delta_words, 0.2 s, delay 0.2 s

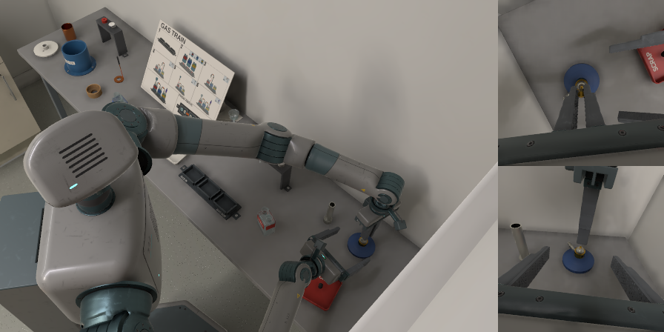R 327 1271 633, 73 42 54, 60 0 -80, 120. L 386 1272 676, 0 100 0, -84 0 -55, 12. Base. Camera 2207, 1 81 59, 100 -1 0

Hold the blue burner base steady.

R right 34 down 44 away 28 close 7 L right 0 close 12 B500500500
